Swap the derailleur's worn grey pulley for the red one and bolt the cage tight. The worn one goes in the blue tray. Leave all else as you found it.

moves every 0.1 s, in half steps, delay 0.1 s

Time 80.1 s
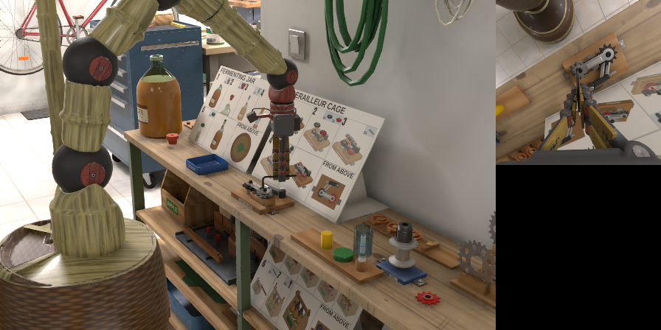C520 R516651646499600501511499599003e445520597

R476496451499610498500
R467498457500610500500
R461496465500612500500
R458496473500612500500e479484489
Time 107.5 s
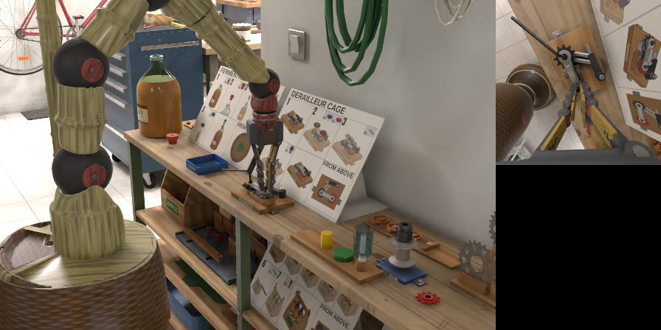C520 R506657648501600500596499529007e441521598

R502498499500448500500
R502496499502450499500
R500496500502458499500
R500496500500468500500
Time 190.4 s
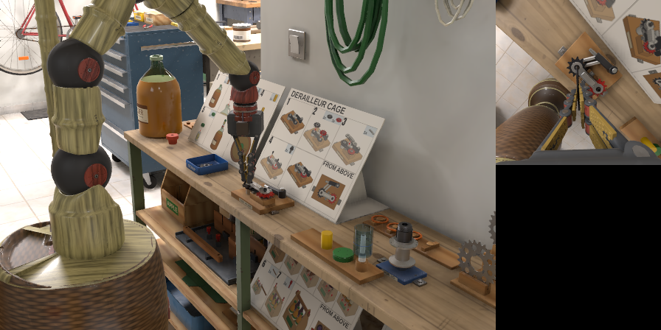C520 R492652653501600500596499471003e432517597

R490500502501522502500
hold
hold
hold
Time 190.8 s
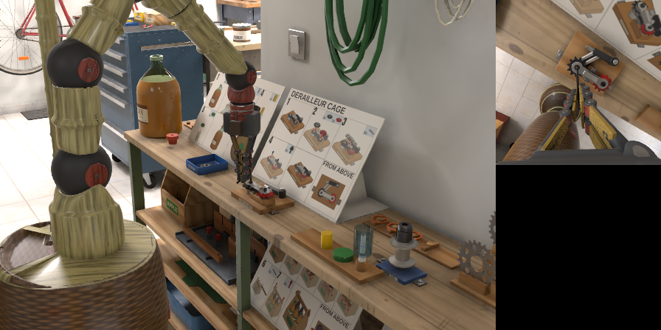C520 R490652653500600499591500459003e432516597

hold
R503500497502490499500
R507498495500480500500
R507494495500482500500
R503490497
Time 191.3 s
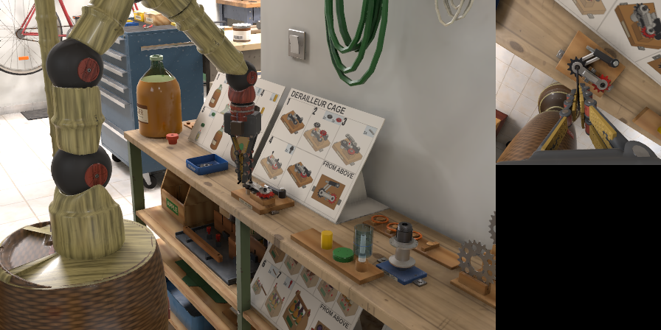C520 R491652653500600500594500466003e433517597

R501488497
R499488498502498499500
R503490497502488499500
R509494495500476500500
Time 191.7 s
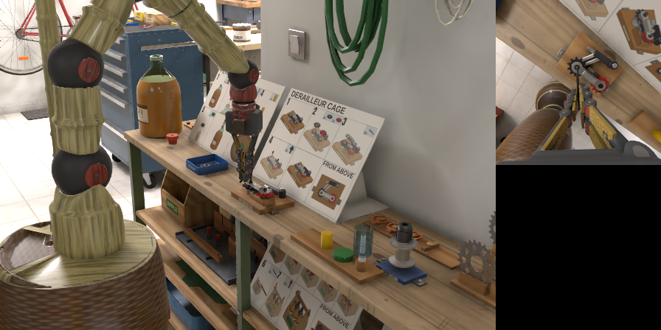C520 R491651653500600500595500469003e432516596

R518496496500460500500
R525498497500444500500
R532498501500426500500
R536496504500412500500
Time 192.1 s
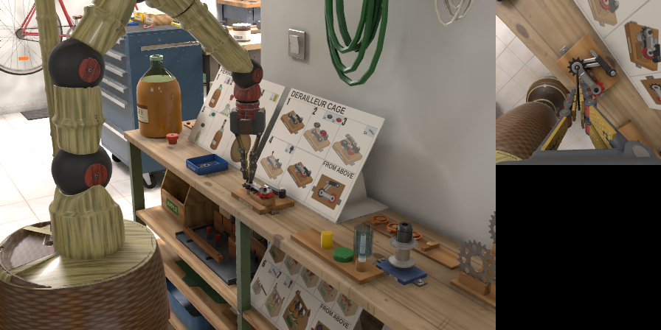C520 R495651652500600500600500500003e435517597

R538496511500404500500
R537496520499398498500
R535496530499396498500
R528496534500396500500
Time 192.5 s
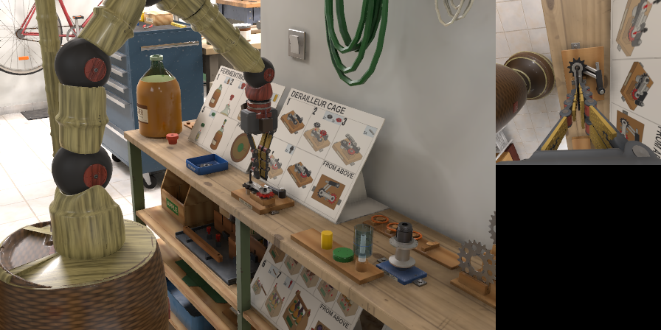C520 R503651656500600500578500562003e440520601

R520496537500396500500
R513496542500396500500
R504496545500396500500
R498496548500396500500
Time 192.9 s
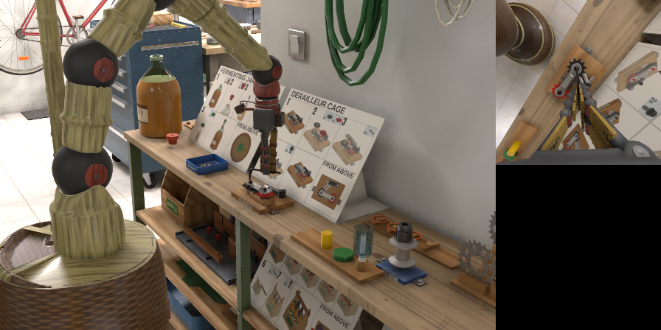C520 R507651664500600499517501598003e443523606

R490496547500396500500
R483496545500396500500
R472498538500396500500
R466496536500396500500
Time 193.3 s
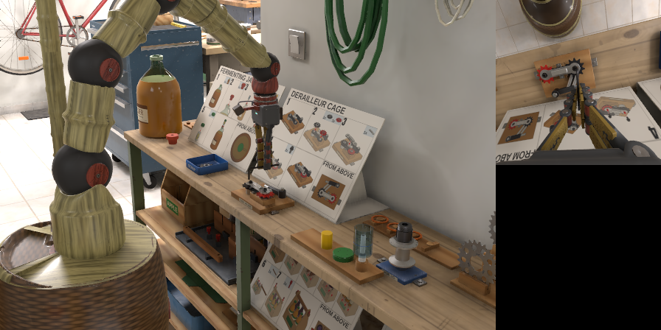C520 R505651674500600499448501585003e443524611

R460496530501396502500
R457496522501398502500
R454496513501398502500
R452496507500396500500
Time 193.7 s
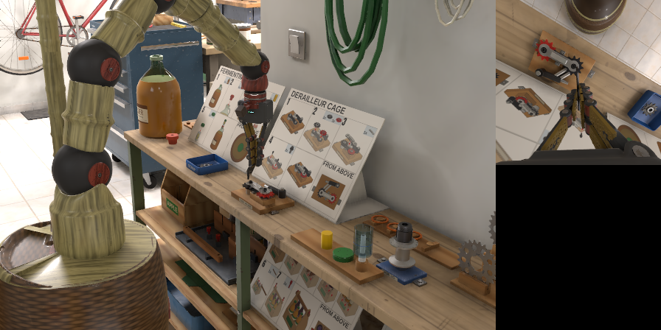C520 R497651680500600500405500530003e439524612

R452496498500398500500
R454496491500404500500
R463496486501416502500
R469496486499430503500
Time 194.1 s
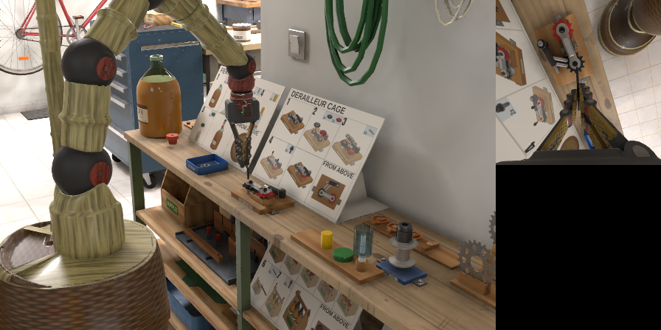C520 R488651679501600500407501463003e435521610

R480498486498450501500
R486498490500466500500
R493496492500482500500
hold
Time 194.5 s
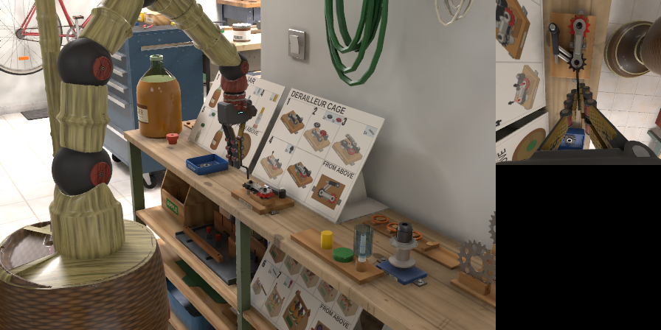C520 R485651677500600500424500435003e433520608

hold
R497498499500500500500
hold
hold
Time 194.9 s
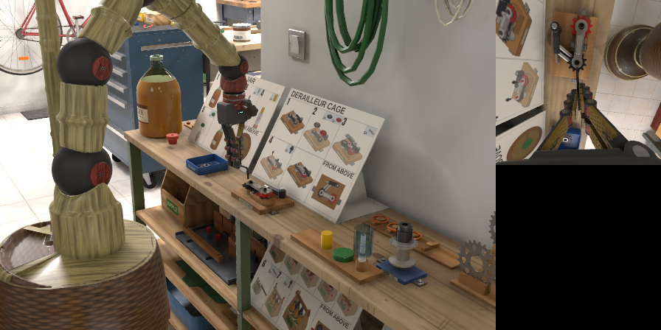C520 R484651677500600500425500434003e433520609

hold
hold
R502496493500498500500
R505496490500496500500
R506498487500496500500
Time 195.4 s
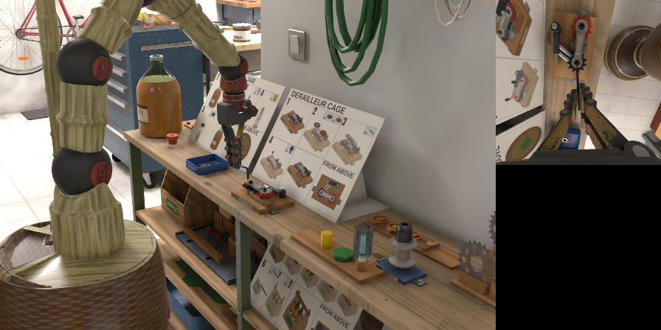C520 R485651676500600500426500433003e433520608

R505498490500496500500
R503500490500496500500
hold
hold
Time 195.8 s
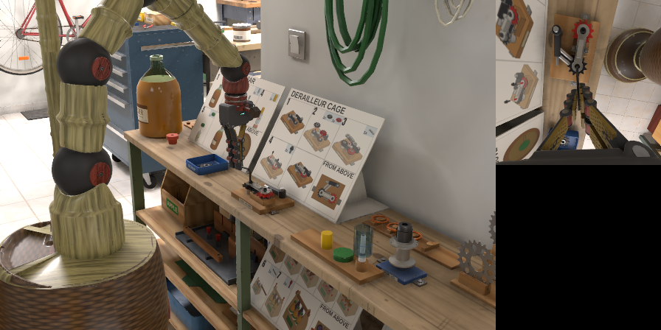C520 R486651675500600500427500431003e434520608

R499498498
R499500498
hold
R497500499
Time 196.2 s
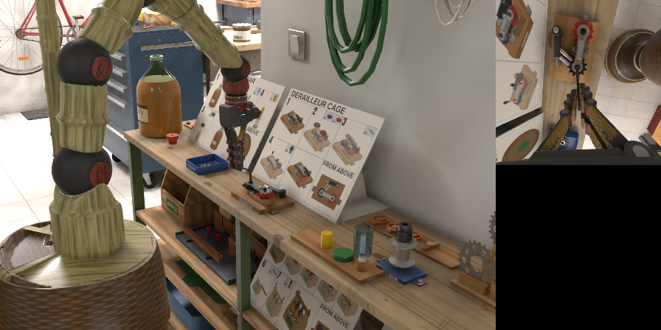C520 R486652675500600500427500431003e434520608

R497500499
R497500499
hold
hold
hold
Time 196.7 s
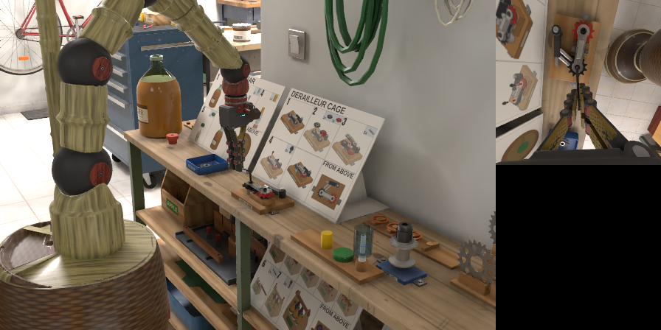C520 R486652675500600500427500431003e434521608

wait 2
R503496501502512499500
R508496505502524499500
R514496510503542501500
R519496512501552502500
R523498511502560499500
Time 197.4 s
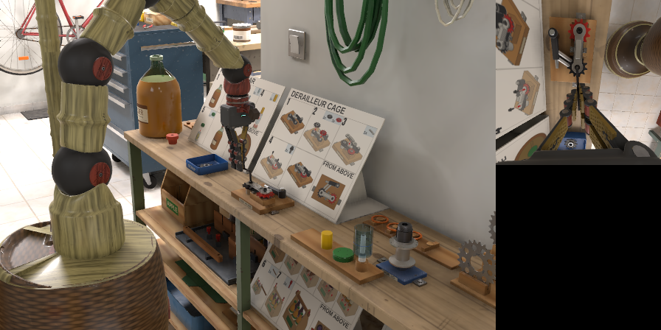C520 R488652676500600500415500447003e436522610

R527498509501564497500
R528498507501564497500
R529498504501564497500
R528498500501564497500
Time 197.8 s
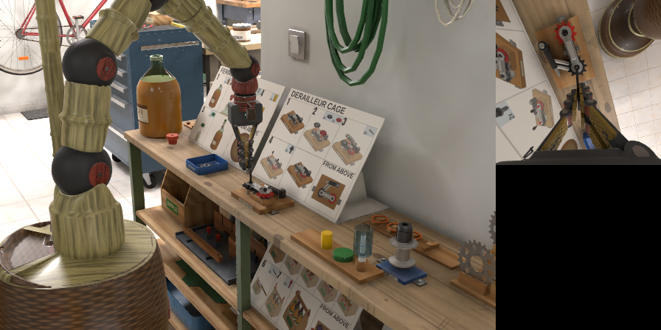C520 R493652678499600500401499485003e439523612

R529498498500566496500
R530498495499566496500
R529498491499568498500
R529498487499568498500
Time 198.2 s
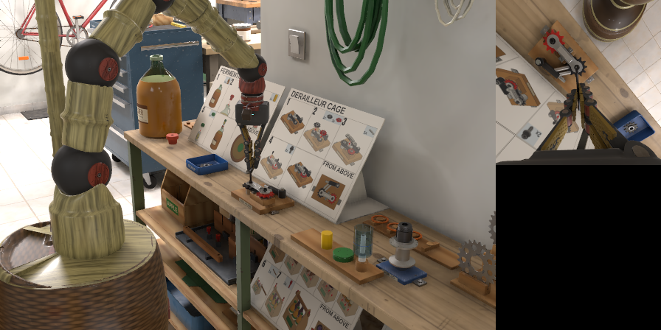C520 R498652678499600500403499526004e442525612

R529498485499568498500
R527498481499568498500
R526500478497568499500
R523500476497568499500
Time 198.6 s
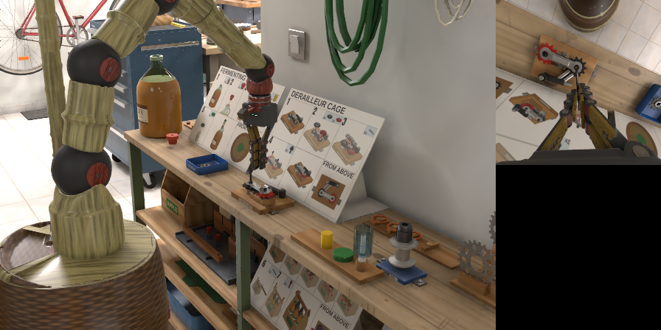C520 R503652676499600501422499563004e444525611

R522500473497570499500
R519500470497570499500
R516500468497570499500
R513500465497570499500
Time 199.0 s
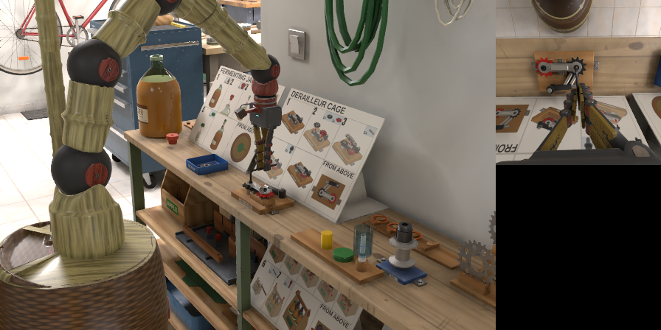C520 R507652672500600501454499589004e445524609

R509500462497572499500
R507500461498572501500
R502500461496572501500
R499500458496572501500
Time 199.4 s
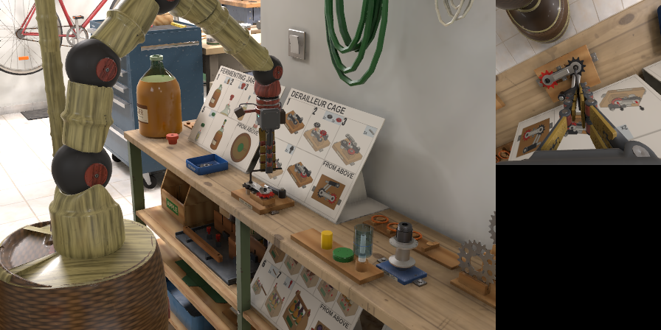C520 R508652667500600502494498600005e444523606

R495500457496574501500
R490500457496574501500
R486502456496572501500
R482502458496572501500
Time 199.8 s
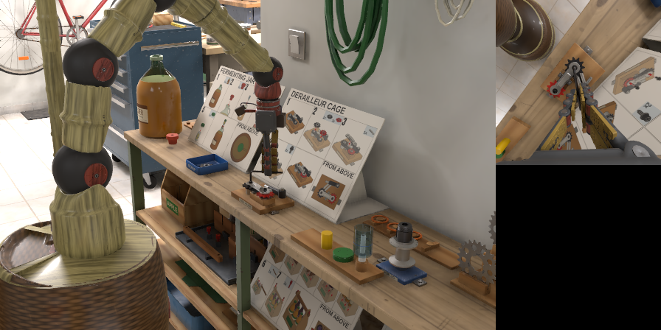C520 R508652662501600502536498593006e442522603

R478502457497572503500
R472502459495574504500
R468502461495572504500
R470502466496560506500
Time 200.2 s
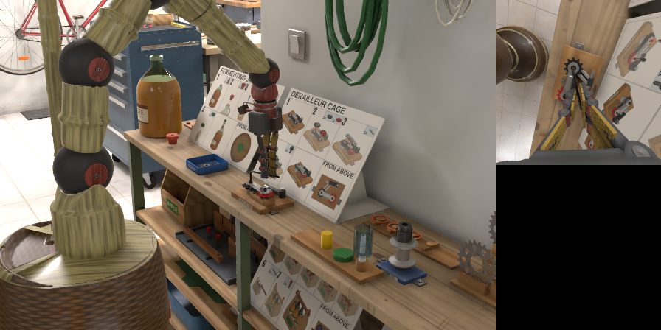C520 R506652658502600502572497570008e439520600

R472502470496546506500
R476502475494532507500
hold
R480502480
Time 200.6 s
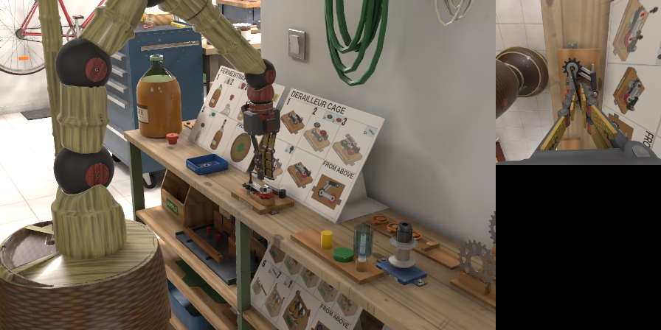C520 R504652656503600502585497553009e438519599

R480502480496512506500
hold
hold
R486502484496496508500
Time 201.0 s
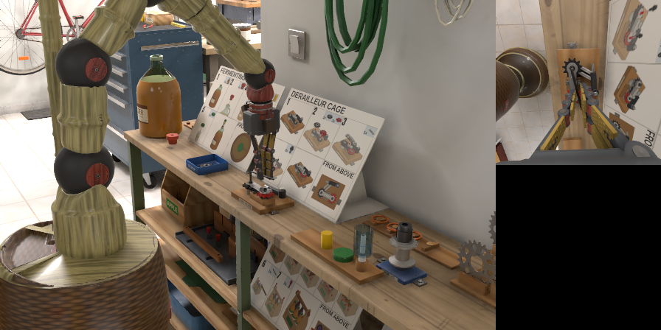C520 R504652656503600502585496553009e438519599

R491502488494482507500
R497502493494472507500
R501502497495472504500
R506502504497470503500
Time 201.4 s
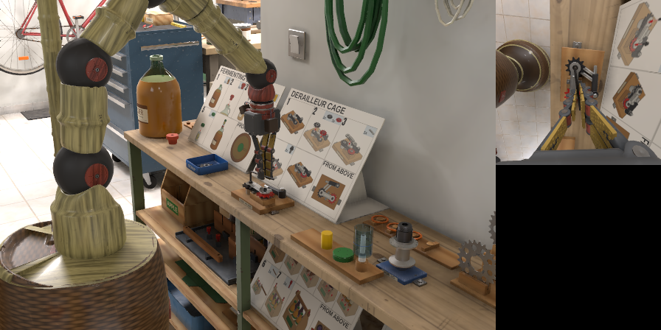C520 R504652656501600501574499567004e440520600

R509502507498470501500
R506502504498478501500
R503502501500490500518
hold
